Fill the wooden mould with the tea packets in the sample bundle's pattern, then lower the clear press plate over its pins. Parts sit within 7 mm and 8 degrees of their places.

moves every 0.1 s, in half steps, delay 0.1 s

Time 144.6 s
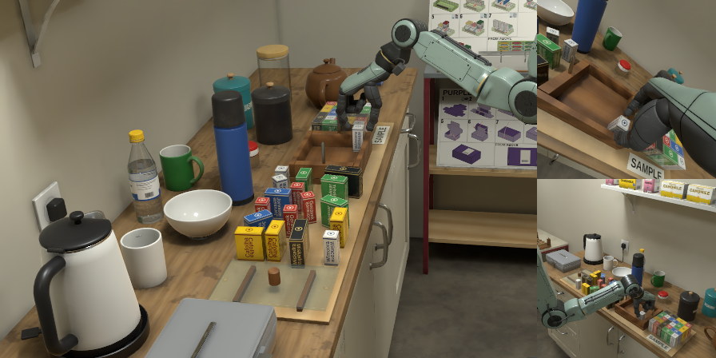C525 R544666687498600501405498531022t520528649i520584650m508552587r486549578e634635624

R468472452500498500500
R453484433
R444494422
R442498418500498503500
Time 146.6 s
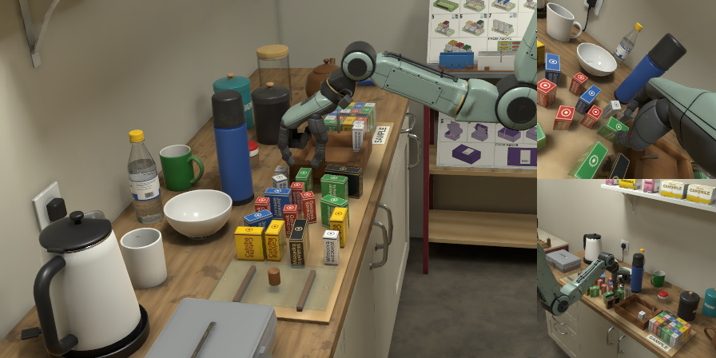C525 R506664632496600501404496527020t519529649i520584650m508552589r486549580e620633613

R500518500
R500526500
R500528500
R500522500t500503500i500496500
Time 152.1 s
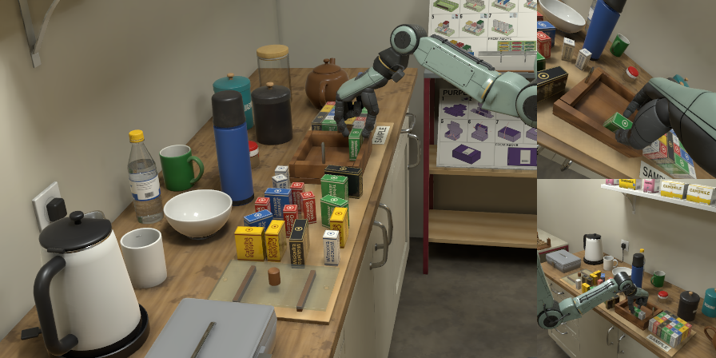C525 R541667677497600502404497528019t519530649i520581650m509554577r486551568e636636619

Rm499500507r500499507
R500498500m499500506r500499506
R501484499t500497500i499503500m500500503r500499504
R497466494500498500500t500493500i499507500m500500503r500499502
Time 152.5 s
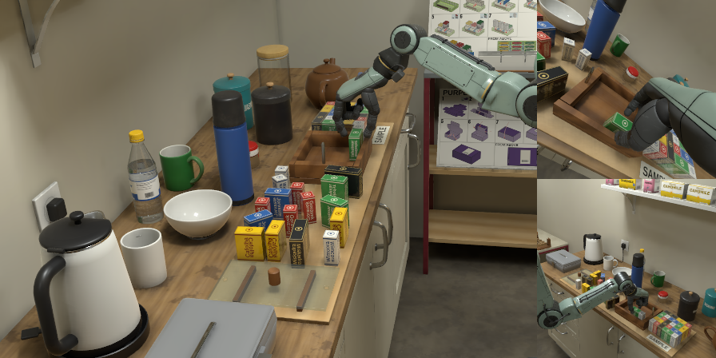C525 R541667677497600502404497528023t519527649i520585650m508552587r486549577e636636619

R483452477497490500500t500490500i499509500
R468448452494484500500t500491500i500509500
R454462434494482500500
R445482420494480500500
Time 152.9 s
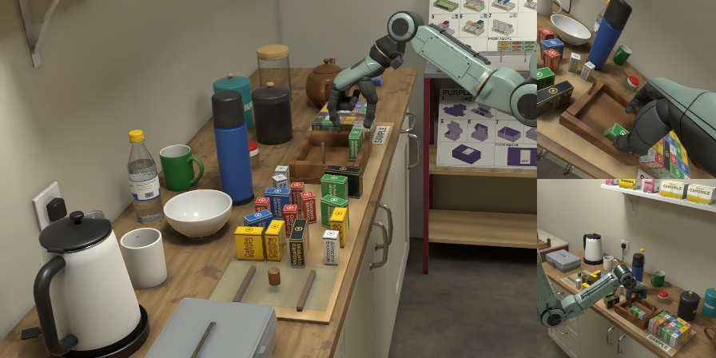C525 R538657671496600500403496522037t519517649i519595650m508552590r486549579e633635621

R442494415493480502500
R444498413493480502500
R444500416493480502500
R442500415493480502500
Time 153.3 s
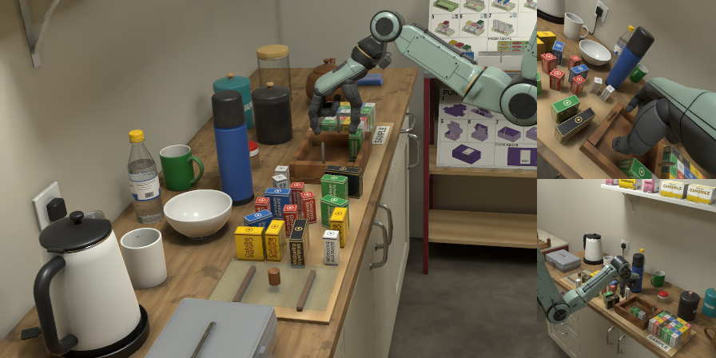C525 R525655653497600496400497507040t519515649i519597650m508552590r486549579e627634621

R442500415494480500500
R442500415494480500500
R442500415493480502500
R442500415493480502500
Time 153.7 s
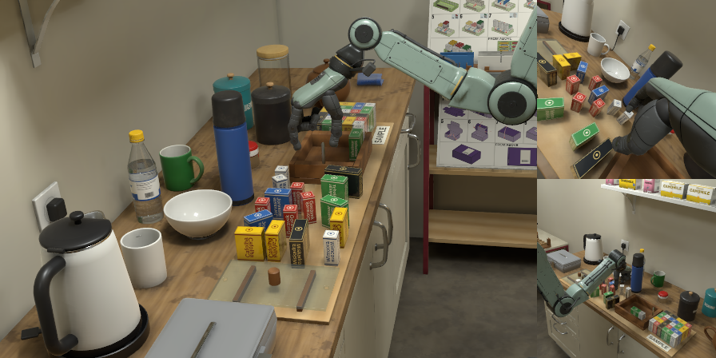C525 R513655634498600491400497492040t519515649i519597650m508552590r486549579e618632619

R444500416493480502500
R441500416493482499500
R441500416493482499500
R442500415493480502500
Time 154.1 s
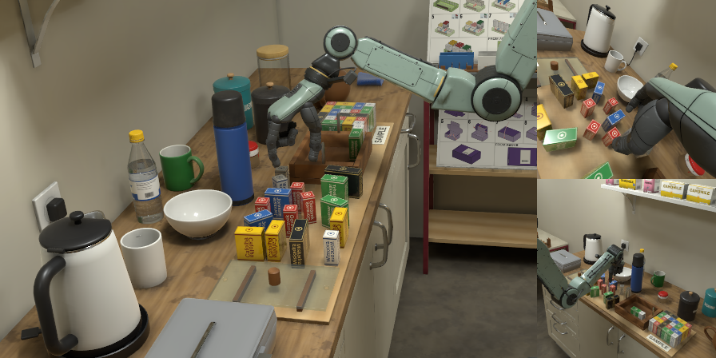C525 R500655614501599486403498477040t519515649i519597650m508552590r486549579e607628617

R442500415494480500500
R441504416494482500500
R445518423494482500500
R454534434494482500500
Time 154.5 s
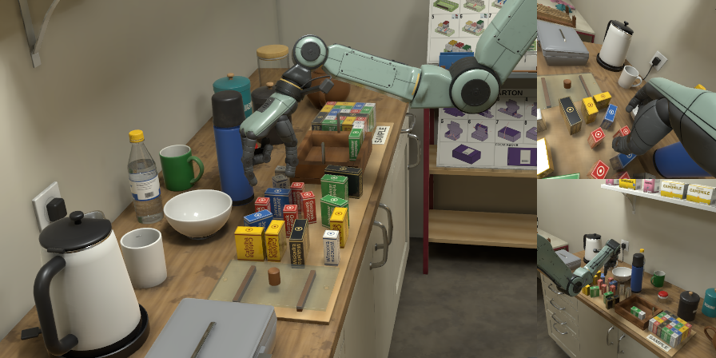C525 R487655595504598483407497462040t519515649i519597650m508552590r486549579e594621613

R471540460496486502500
R487536485496492502500
R496522499
hold
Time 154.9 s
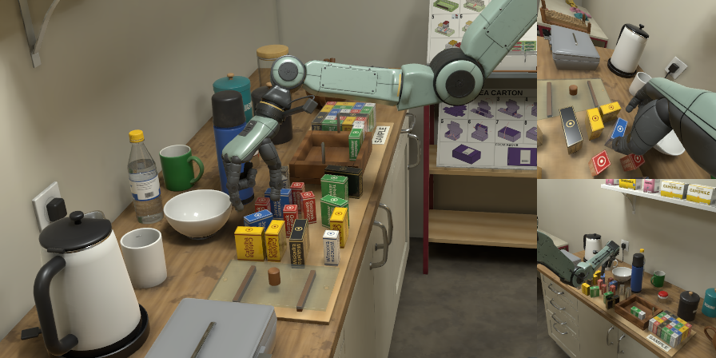C525 R480663585507598480412497452041t519515649i519597650m508552590r486549579e586615611

hold
hold
R500512500
R501524501
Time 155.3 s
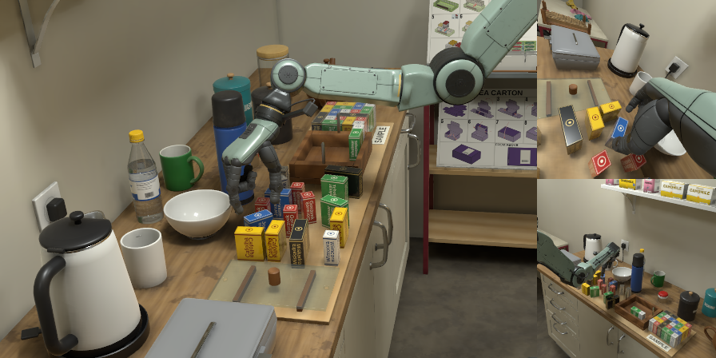C525 R480664585507598480412496453041t519515649i519597650m508552590r486549579e586615611

R501530501
R499526501t500504500i500499500
R500518500t500507500i500496500
R500508500i500495500
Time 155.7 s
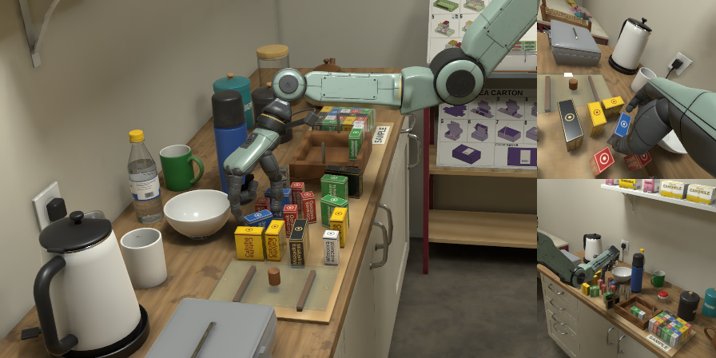C525 R480670585507598480412496453040t519516649i519597650m508552590r486549579e587615611

Rt500504500i500495500
Rt500504500i500494500
Rt500501499i500497499
Rt501505499i501494499m500500497r500500498
Rt501507499i501493499m500499496r500500496
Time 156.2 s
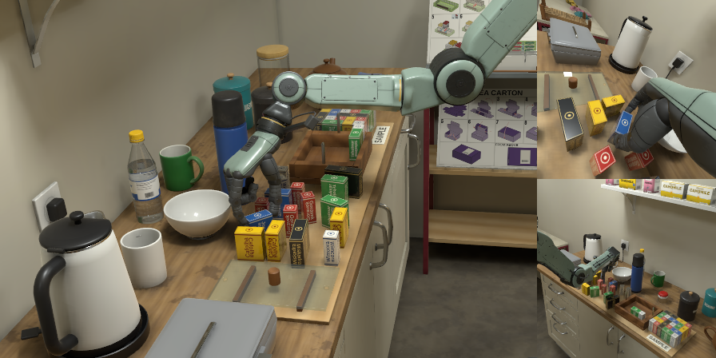C525 R480671585507598480412496453032t519521649i519592650m508552590r486548579e587615611

R500500500t501508499i501493499
R500498500m500500496r500500497
R500482500i501493499m500500496r500500497
R500462500500502500500m500500496r500500497
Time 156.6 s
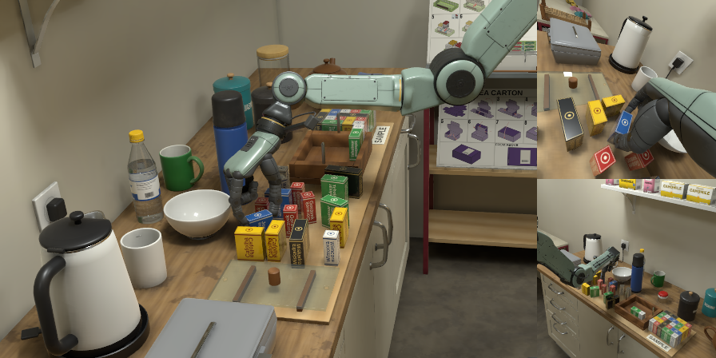C525 R480671585507598480412496453031t519522648i520591650m508552584r486549575e587615611

R501444501500514500500m500500496r500501497
R504434504500528500500m500500496r500501497
R509430508500534500500
R511428515501536499500m500501497r500501497
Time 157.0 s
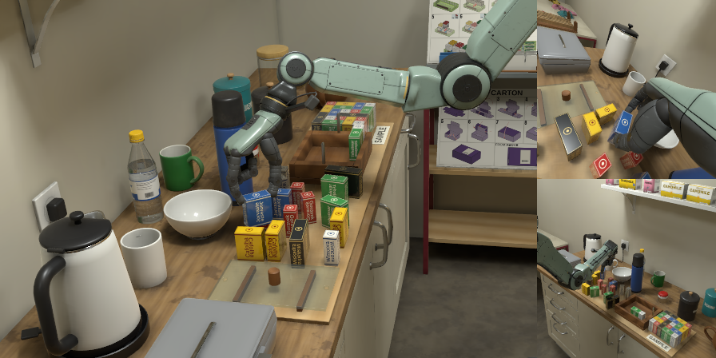C525 R481658586503598479406496466031t519522648i520591650m508552579r486550571e590618610

R515434525501536499500
R520440534500538500500
R528456547499538499500m500502499r500501499
R532470557500536497500
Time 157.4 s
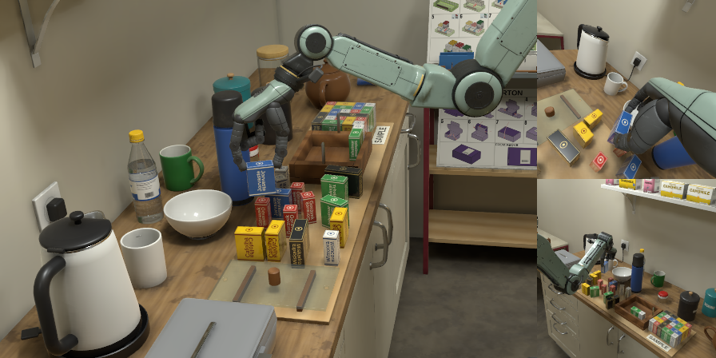C525 R484643592496598479400495494031t519522648i520591650m508553577r486550568e595622609

R537486563501536499500
R537496566501538499500
R537500566501538499500
R538500565501536499500
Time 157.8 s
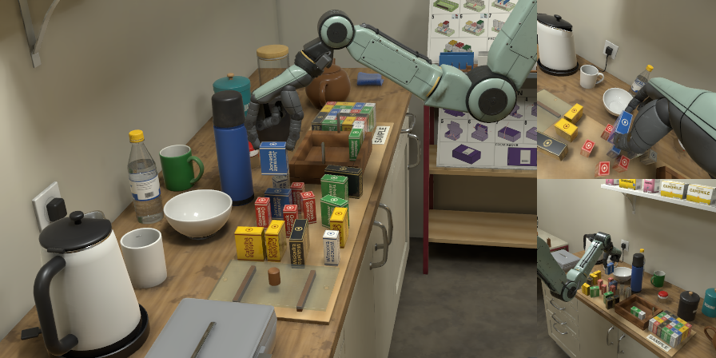C525 R492640606491598480403496523032t519522648i520591650m508554576r486551568e603626610

R538502565501536499500
R537502566501538499500
R537502566501538499500
R538502565501538499500
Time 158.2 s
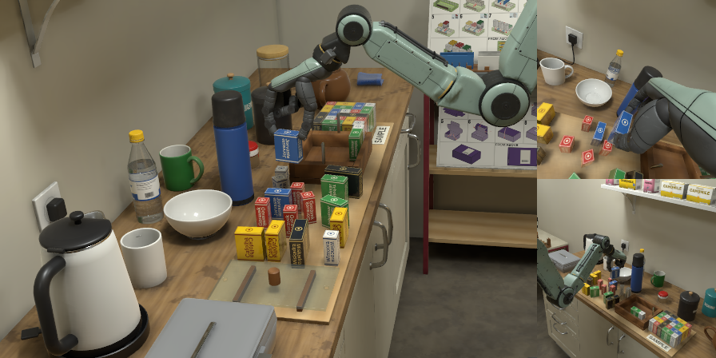C525 R500640621486598483413496550032t519522648i520591650m508554576r486551568e610629612

R538502565501536499500
R537502566501536499500
R537502566501538499500
R537502563501538499500
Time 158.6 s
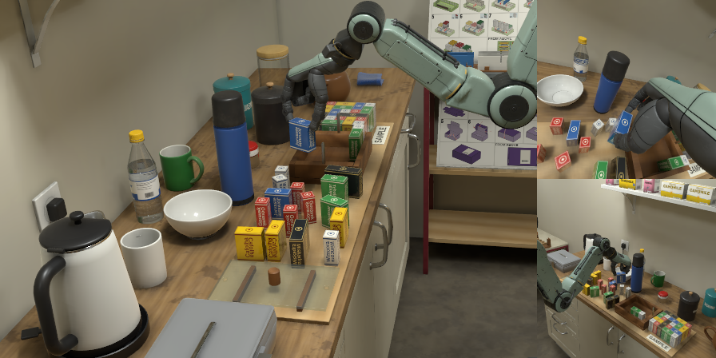C525 R509640636481598488431496572032t519522648i520591650m508554576r486551568e615631613

R537502563500538497500
R537502566500538497500
R537502566501538499500
R536502565501538499500
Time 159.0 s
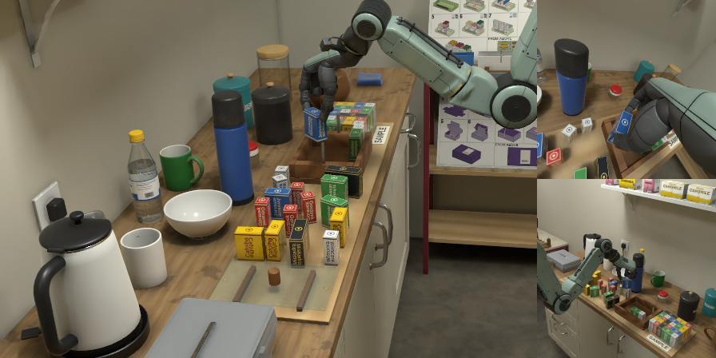C525 R517640650479598493455497589032t519522648i520591650m508554576r486551568e618632614

R536500565501538499500
R536500565503536497500
R537502566503536497500
R536502565501538499500
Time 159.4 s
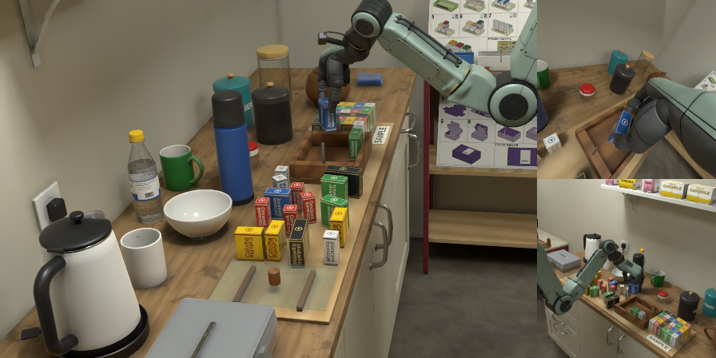C525 R525640665478598500482496598032t519522648i520591650m508554576r486551568e618632616

R536504565501538499500
R535506562501538499500
R534518558500536497500
R528528550501534499500
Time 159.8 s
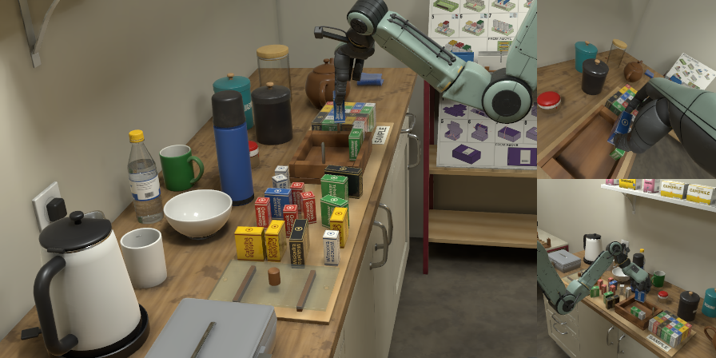C525 R533642679479598506511496599032t519522648i520591650m508554576r486551568e616631620

R517532532500526500500
R508526512500518500500
R503516503
R500504500501502499500
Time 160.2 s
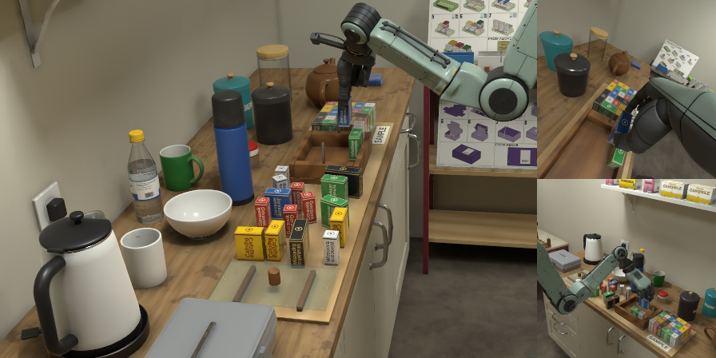C525 R536648685481598509528497596032t519522648i520591650m508554576r486551568e615630621

hold
hold
R500508500
R499514501
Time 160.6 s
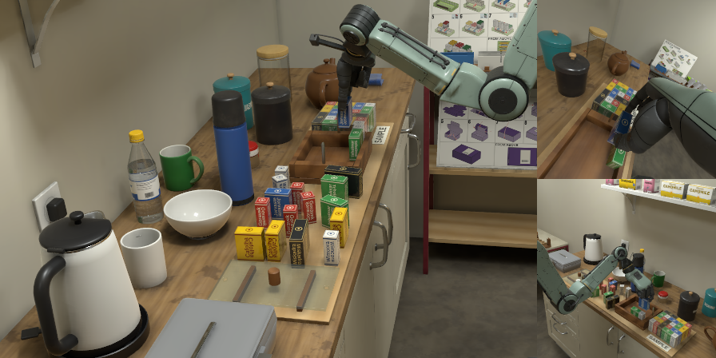C525 R536648685481598509528496596032t519522648i520591650m508554576r486551568e615630621

R499522501
R500528500
R501530499499500501500
R501530499
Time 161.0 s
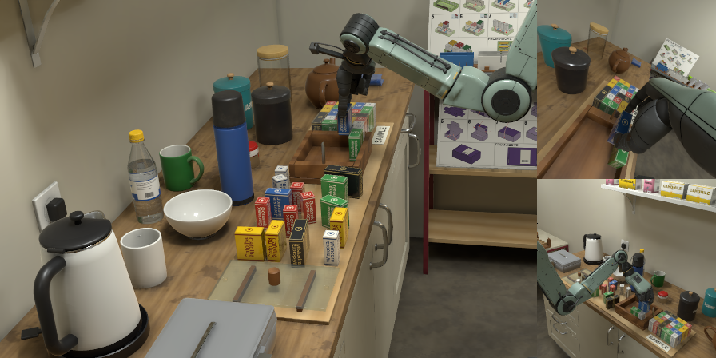C525 R536654685481598509528496596032t519522648i520591650m508554576r486551568e617631621

R501530501
R503534500
R501536499
R500534500
